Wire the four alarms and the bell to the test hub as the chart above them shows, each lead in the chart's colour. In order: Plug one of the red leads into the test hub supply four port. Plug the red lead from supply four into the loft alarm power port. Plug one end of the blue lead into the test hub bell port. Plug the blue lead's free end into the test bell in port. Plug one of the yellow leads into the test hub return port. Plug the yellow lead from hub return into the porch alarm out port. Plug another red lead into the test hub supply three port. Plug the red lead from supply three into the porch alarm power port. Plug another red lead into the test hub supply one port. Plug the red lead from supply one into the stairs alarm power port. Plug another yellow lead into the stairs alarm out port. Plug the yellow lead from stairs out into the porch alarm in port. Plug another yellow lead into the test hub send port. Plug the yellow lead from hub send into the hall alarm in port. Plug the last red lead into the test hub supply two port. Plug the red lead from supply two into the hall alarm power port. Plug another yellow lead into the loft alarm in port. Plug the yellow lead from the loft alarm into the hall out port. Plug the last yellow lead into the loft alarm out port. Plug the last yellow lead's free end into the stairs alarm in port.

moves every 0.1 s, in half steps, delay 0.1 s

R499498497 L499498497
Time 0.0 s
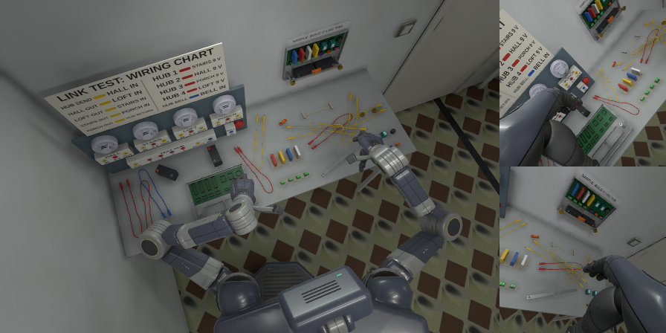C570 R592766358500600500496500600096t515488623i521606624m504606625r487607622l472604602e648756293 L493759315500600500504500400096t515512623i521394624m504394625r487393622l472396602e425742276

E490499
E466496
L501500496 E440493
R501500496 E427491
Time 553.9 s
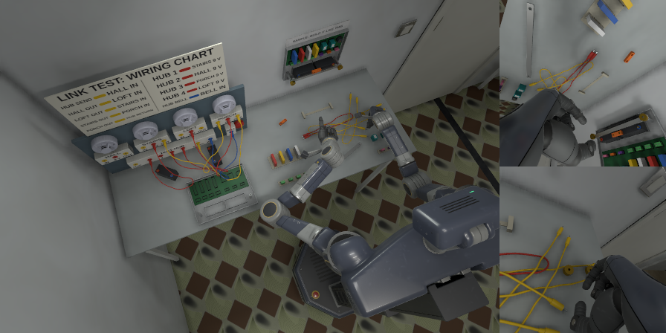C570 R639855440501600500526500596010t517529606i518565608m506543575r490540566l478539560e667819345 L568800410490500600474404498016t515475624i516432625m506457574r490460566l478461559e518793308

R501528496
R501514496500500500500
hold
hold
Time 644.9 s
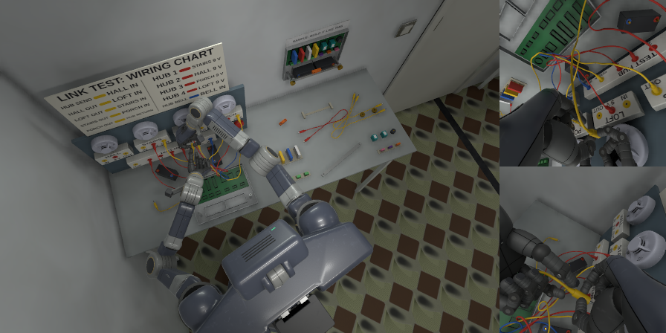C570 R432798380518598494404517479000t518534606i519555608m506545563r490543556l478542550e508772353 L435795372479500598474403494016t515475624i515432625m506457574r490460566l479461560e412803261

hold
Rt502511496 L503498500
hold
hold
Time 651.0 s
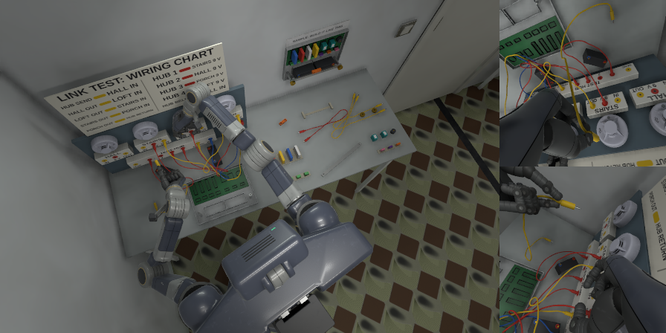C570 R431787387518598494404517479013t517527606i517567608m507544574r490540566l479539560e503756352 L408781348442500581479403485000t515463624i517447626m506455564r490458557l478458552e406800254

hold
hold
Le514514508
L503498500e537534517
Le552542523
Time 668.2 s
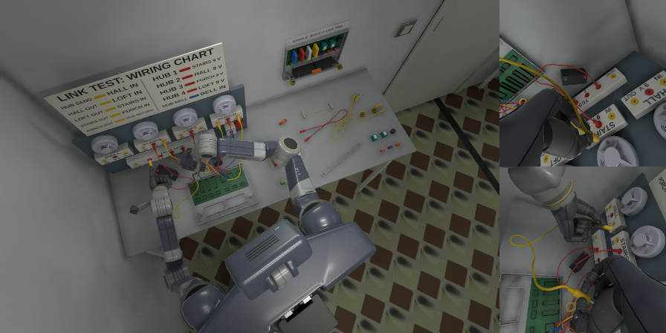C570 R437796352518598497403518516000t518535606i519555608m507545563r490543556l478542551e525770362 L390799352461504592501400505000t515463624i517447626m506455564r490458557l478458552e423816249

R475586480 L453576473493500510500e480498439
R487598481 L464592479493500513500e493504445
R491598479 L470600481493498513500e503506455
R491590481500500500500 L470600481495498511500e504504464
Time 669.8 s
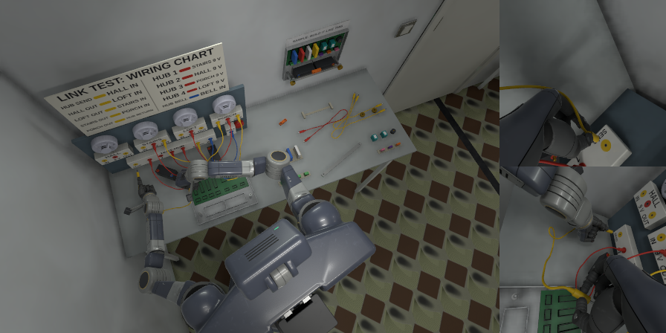C570 R427830344517598497403518516000t518535606i519555608m507545563r490543556l478542551e520785355 L360850360457505590521404516000t515463624i517447626m506455564r490458557l478458552e408802248

hold
hold
hold
L504500501
R506500499 L506498502
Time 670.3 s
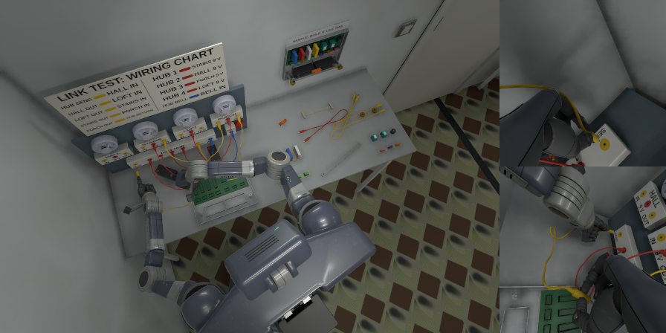C570 R427830344517598497403518516000t518535606i519555608m507545563r490543556l478542551e520785355 L360850360457506590521403516000t515463624i517447626m506455564r490458557l478458552e408802248

hold
L506498499
R503498500
hold
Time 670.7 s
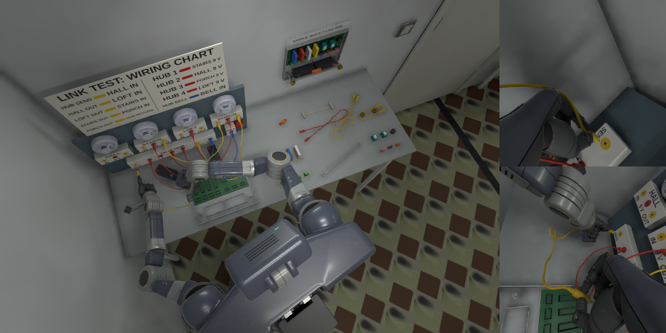C570 R427830344517598497403518516000t518535606i519555608m507545563r490543556l478542551e521785355 L360850361457506590521403516000t515463624i517447626m506455564r490458557l478458552e408802248

hold
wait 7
L500498503
L499498509502498501500
L497496515502496501500
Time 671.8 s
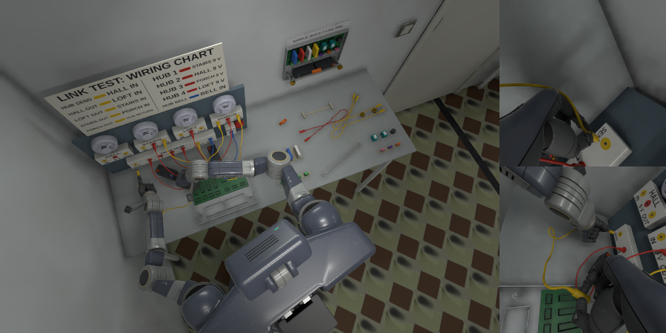C570 R427830344517598497403518516000t518535606i519555608m507545563r490543556l478542551e521785355 L360850361457505590521403516000t515463624i517447626m506455564r490458557l478458552e408802249

L496496519502494501500
L494496518
L498496513
L499496509
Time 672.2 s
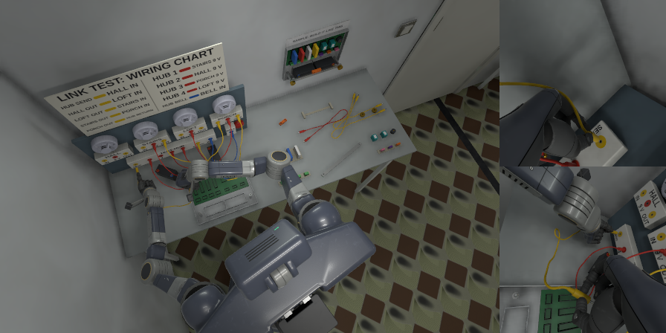C570 R427830345517598497403518516000t518535606i519555608m507545563r490543556l478542551e521785355 L358850366454504589521403515000t515463624i517447626m506455564r490458557l478458552e409800255

L499498509
L500498507
L500498503
hold
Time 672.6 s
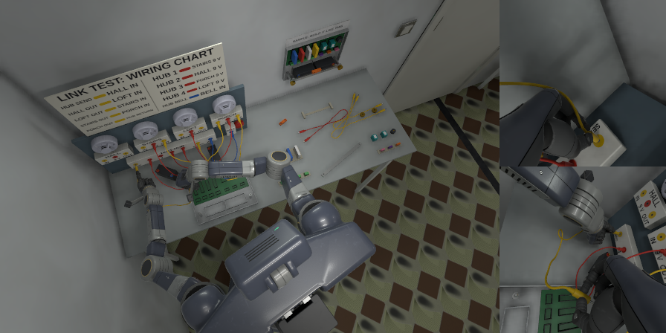C570 R427830344517598497403518516000t518535606i519555608m507545563r490543556l478542551e521785355 L357850367454504589521403515000t515463624i517447626m506455564r490458557l478458552e409799257

L503496502
hold
L502498501
hold
hold
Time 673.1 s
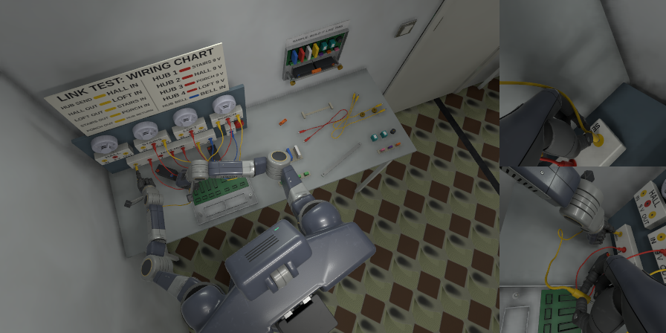C570 R427830344517598497403518516000t518535606i519555608m507545563r490543556l478542551e521785355 L357850367454504589521403515000t515463624i517447626m506455564r490458557l478458552e409799257

hold
hold
hold
hold
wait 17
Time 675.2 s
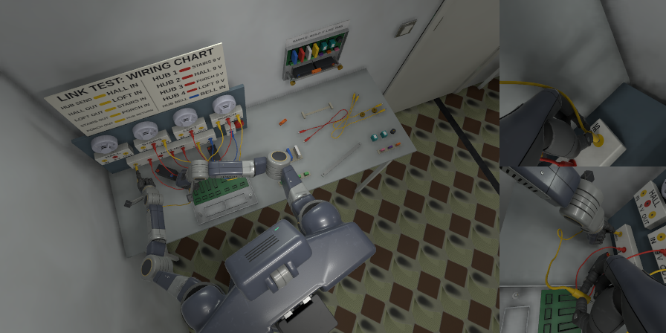C570 R427830344517598497403518516000t518535606i519555608m507545563r490543556l478542551e521785355 L357850367454504589521403515000t515463624i517447626m506455564r490458557l478458552e409799258

hold
Ri503486489
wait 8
L502498504
L501496508
L499496514
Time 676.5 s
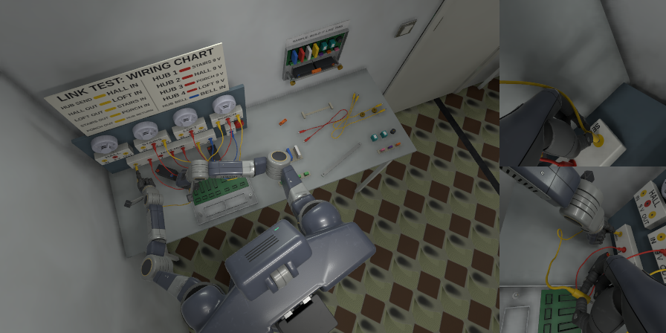C570 R427830344517598497403518516000t518535606i519555608m507545563r490543556l478542551e521785355 L358850368454504589521403516000t515463624i517447626m506455564r490458557l478458552e409799258

L497496518
L498496520
L498494523
L498494523
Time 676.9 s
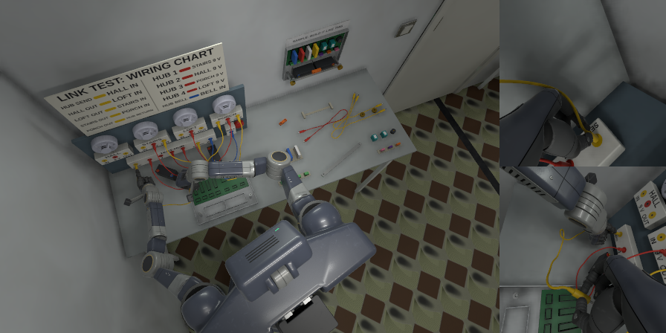C570 R427830344517598497403518516000t518535606i519555608m507545563r490543556l478542551e521785355 L356850370453505588521403516000t515462624i517446626m506455564r490458557l478458552e410797262

L498494523
hold
hold
hold
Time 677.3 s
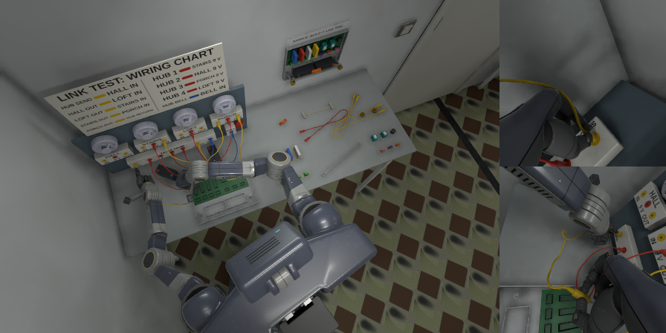C570 R427830344517598497403518516000t518535606i519555608m507545563r490543556l478542551e521785354 L356850371453504588521403516000t515463624i517447626m506455564r490458557l478458552e411796264

hold
L503496517
Lt501492498i501509497m500500501r499499501l500500501
L505496511
L504498501
L507498497
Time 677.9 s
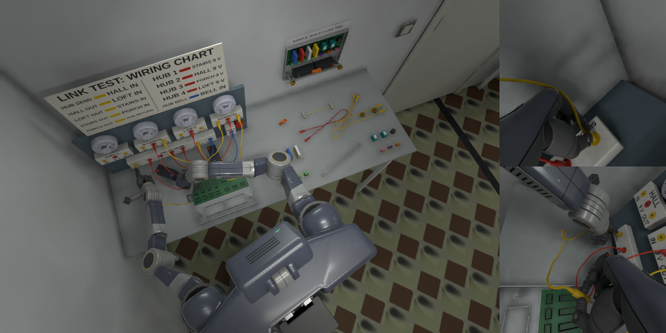C570 R427830344517598497403518516000t518535606i519555608m507545563r490543556l478542551e521785355 L356850371454504589521403515000t515463624i517447626m506455564r490458558l478458553e410797263

L508498496
hold
L507496497t501491497m500500499r500500499l501500499
hold
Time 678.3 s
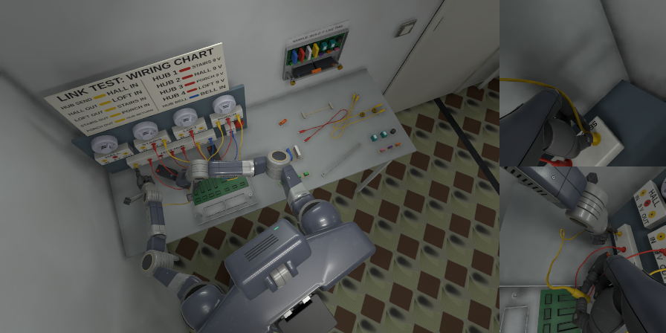C570 R427830345517598497403518516000t518535606i519555608m507545563r490543556l478542551e521785355 L356850371454504589521403515000t515463624i517447626m506455564r490458558l478458553e410798261

Lt501492498
Lt501491498
Lt501492498i501509497
Lt500495499i500507498m500500501l500501501
Lm500500503r500500502
Lt501494498r500501502l500501502
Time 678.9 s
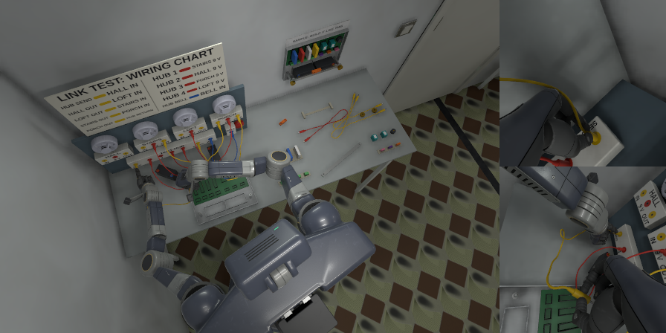C570 R427830344517598497403518516000t518535606i519555608m507545563r490543556l478542551e521785355 L356850370454504589521403515000t515463625i516446626m506456565r490458558l478459552e410798261

Lt501492498i502509497
Lt501491498i502510497
Lt501490497l501500500
Lt501491497m500500499r500499499l501499499
Lt501492498i501509497
hold
